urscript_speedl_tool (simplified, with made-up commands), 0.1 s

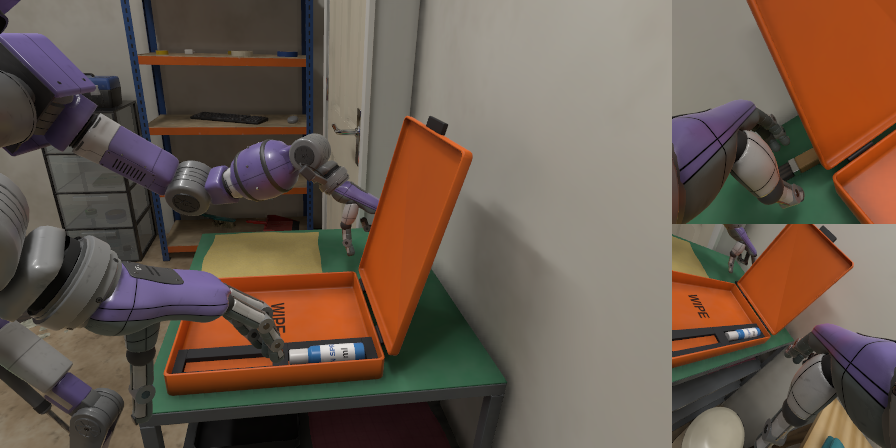R -114 286 301, 17 99 2, 78 -15 60, 96, tips 15 -12 123, 21 106 124, 4 106 125, -13 107 122. L 73 382 748, 8 96 -25, -99 10 6, 55, tips 15 -12 125, 24 -82 126, 6 -82 126, -10 -40 66. Base. Camera 448, 1 40 91, 100 -2 0

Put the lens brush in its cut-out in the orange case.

right: speedl(in_tool([0.000, 0.000, 0.000, 0.00, 0.00, 0.00]), a=5)
right: rq_move(0)
right: set_thumb([0.000, 0.000, 0.000])
right: set_index([0.000, 0.000, 0.000])
right: set_middle([0.000, 0.000, 0.000])
right: set_ring([0.000, 0.000, 0.000])
left: speedl(in_tool([0.021, -0.089, 0.033, 0.07, 0.03, -0.32]), a=5)
left: rq_move(109)
left: set_thumb([0.000, 0.000, 0.000])
left: set_index([0.000, 0.000, 0.000])
left: set_middle([0.000, 0.000, 0.000])
left: set_ring([0.000, 0.000, 0.000])
set_base([0.000, 0.000, 0.00])
